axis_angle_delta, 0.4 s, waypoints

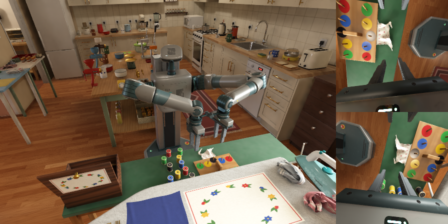R 580 -20 876, 1 0 -100, 100 10 1, 48. L 561 152 875, -1 0 -100, -96 -27 1, 44. Base. Camera 1322 -366 1633, -82 21 -54, 27 96 -3

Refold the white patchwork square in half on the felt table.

right position: -0.5 -0.4 -0.3; rotation: 0.05 0.09 -0.99 2.8
left position: -0.1 -0.4 -0.2; rotation: -0.17 0.01 0.99 0.6
base: 0.0 0.1 0.0
